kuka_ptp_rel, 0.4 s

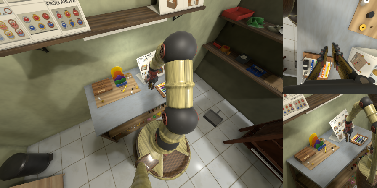R joints 24 9 33 102 -1 36 51, 481 -207 94, 0 -1 -100, 96 27 0, 15. Torso joints 191. Base. Camera 37 155 868, 46 -26 -85, -49 -87 0

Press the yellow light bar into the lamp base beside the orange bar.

PTP_REL {A1 -11.00, A2 3.26, A3 -1.11, A4 -4.16, A5 0.31, A6 1.96, A7 -1.21}
